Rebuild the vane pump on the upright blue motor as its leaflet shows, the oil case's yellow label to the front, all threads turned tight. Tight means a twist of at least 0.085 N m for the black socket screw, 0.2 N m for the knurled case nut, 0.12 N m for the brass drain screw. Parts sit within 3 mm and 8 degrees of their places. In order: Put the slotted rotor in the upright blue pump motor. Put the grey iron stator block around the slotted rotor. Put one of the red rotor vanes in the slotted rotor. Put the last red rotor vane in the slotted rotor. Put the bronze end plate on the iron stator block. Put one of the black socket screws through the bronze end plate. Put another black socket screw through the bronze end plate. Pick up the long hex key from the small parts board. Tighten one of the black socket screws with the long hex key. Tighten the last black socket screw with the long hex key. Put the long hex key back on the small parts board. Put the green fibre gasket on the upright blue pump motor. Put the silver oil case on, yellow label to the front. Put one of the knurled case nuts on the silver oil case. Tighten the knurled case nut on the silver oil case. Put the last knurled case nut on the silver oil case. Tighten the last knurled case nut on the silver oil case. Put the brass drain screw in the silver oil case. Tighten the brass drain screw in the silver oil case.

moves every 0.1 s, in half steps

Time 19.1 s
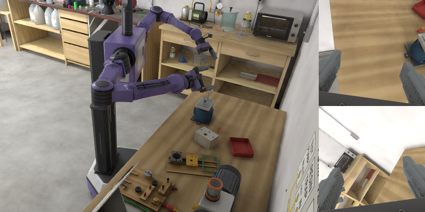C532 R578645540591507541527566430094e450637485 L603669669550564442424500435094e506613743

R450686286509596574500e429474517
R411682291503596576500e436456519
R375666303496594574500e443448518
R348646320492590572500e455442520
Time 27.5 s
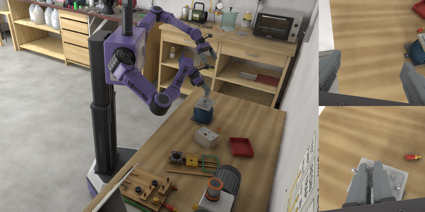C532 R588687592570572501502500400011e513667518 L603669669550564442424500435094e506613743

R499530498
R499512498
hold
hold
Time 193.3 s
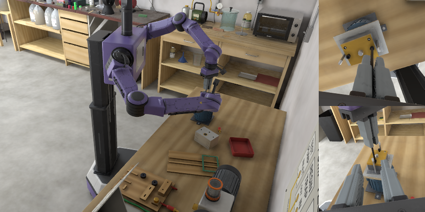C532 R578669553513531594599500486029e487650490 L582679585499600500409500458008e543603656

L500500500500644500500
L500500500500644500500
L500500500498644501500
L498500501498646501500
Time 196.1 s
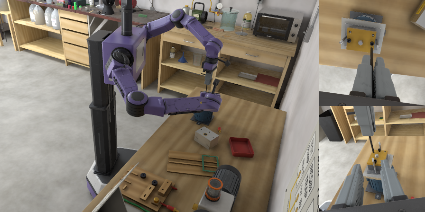C532 R578669553513531594599500486029e487650490 L582670585500600500459500409008e541598656

L498500501500358500500
L500498500502358499500
L500498500502358499500
L500500500500360500500
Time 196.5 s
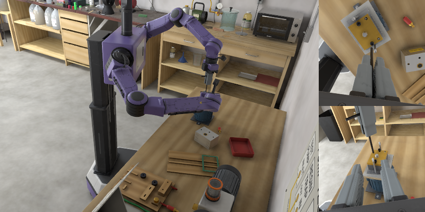C532 R578669553513531594599500486029e487650490 L582670585500600500542500409008e539596654

L500498500500360500500e487488488
L498500501500360500500
L498502501500358500500
L500504500500360500500e484488484
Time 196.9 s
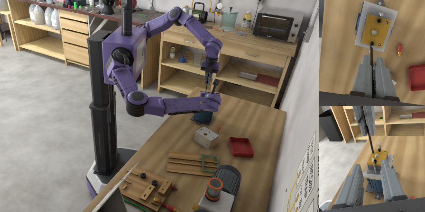C532 R578669553513531594599500486029e487650490 L582671585500600500596500471008e537594652

L501506502500374500500
L500506500500396500500
L500504500500434500500
hold
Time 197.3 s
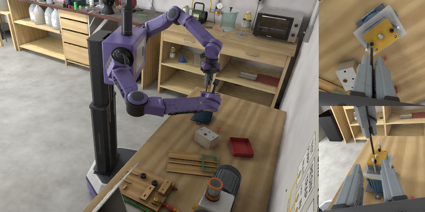C532 R578669553513531594599500486029e487650490 L582672585500600500596500528008e534593650

hold
hold
L498500501500500500500
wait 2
L500504500500498500500
L501512502500496500500
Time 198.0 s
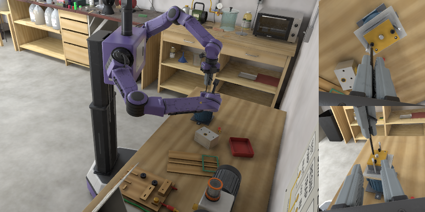C532 R578669553513531594599500486029e487650490 L582672585500600500596500530008e534593650

L501520502
L500524500
L500522500
L500518500
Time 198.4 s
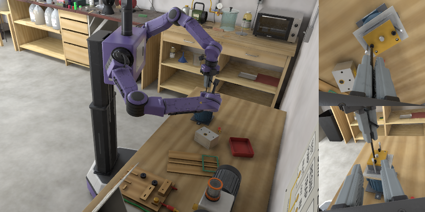C532 R578669553513531594599500486029e487650490 L582675585499600500595500531008e535594649

L500514500
L500512500
L498512501
L498510501
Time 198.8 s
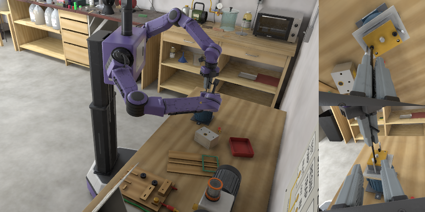C532 R578669553513531594599500486029e487650490 L582678585500600500595500531008e536595649

hold
L500502500
hold
hold
L501500502500532500500
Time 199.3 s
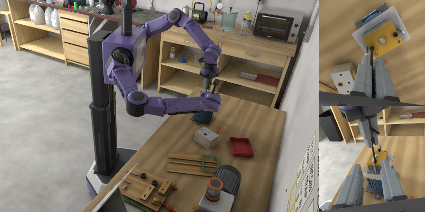C532 R578669553513531594599500486029e487650490 L582679585500600500595500531008e536596649

L500500500500566500500
L500500500500604500500
L500500500500624500500
L500500500500638500500e510510512
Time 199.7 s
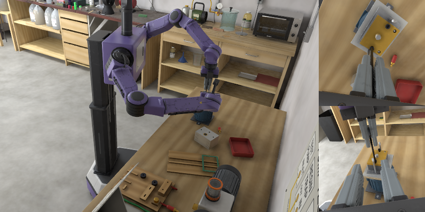C532 R578669553513531594599500486029e487650490 L582679585500600501598500480008e538597651

L500500500500644500500
L500500500498644501500
L500500500498644501500
L500500500498644501500
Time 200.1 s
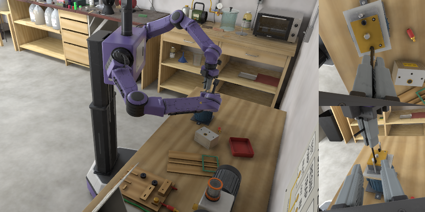C532 R578669553513531594599500486029e487650490 L582679585500600501558501419008e540600653

L500500500500644500500e508508509
L500500500500644500500
L500500500500644500500
L500500500498644501500
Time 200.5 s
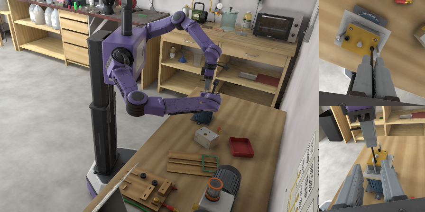C532 R578669553513531594599500486029e487650490 L582679585500600501465501406008e542601655

L500500500498644501500
L500500500498646501500
L498500501500646500500e504506505
L498500501500644500500
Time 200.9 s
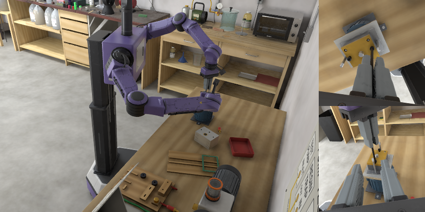C532 R578669553513531594599500486029e487650490 L582679585500600500406500467008e543604656

L500500500500644500500
L500500500498644501500
L500500500500646503500
L500500500498644501500
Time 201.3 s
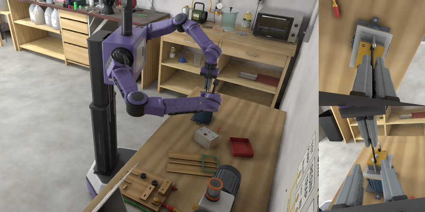C532 R578669553513531594599500486029e487650490 L582679585500600500409500541008e544605657

L498500501500644500500e501502502
L500500500500644500500
L500500500500642500500
L500500500501628502500
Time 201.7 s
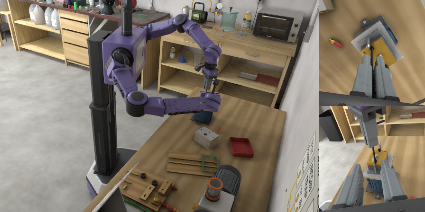C532 R577669553513531594599500486029e487651490 L582679585500600500482500598008e545606658

L500500500500604500500
L500494500500556500500
L498486501500508500500
L498478501500458500500
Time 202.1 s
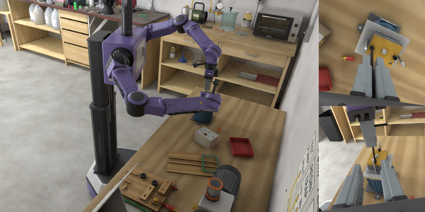C532 R578669553513531594599500486029e487651490 L582679585500600500526500597008e545606658

L498474501500424500500
L500474500500394500500
L500474500500376500500e489478496
L500474500500364500500
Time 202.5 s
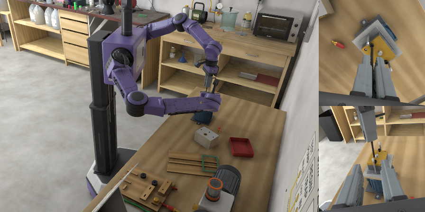C532 R578669553513531594599500486029e487650490 L582674585500600500470500596008e544604658

L500474500502360499500
L500480500502360499500
L500490500500360500500
L500498500499360498500
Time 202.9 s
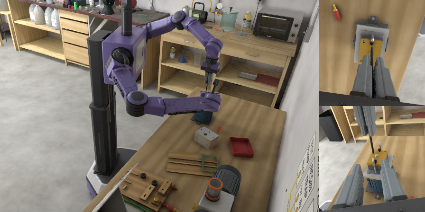C532 R577669553513531594599500486029e487650490 L582670585500600501414499551008e542601657

L501500502499358498500e492488496
L498500501502358499500
L498498501502358499500
R500498500500502500500 L499498498502360499500
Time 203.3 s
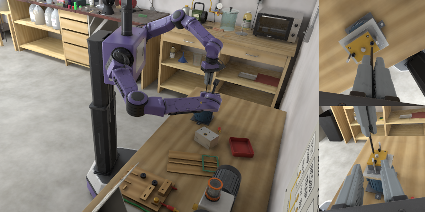C532 R578669553513531594599500486029e487650490 L582670585500600500409500459008e541599656

R500500500 L500498500499360498500
L501500502499358498500
L500500503500358500500e489486491
L501500502500358500500
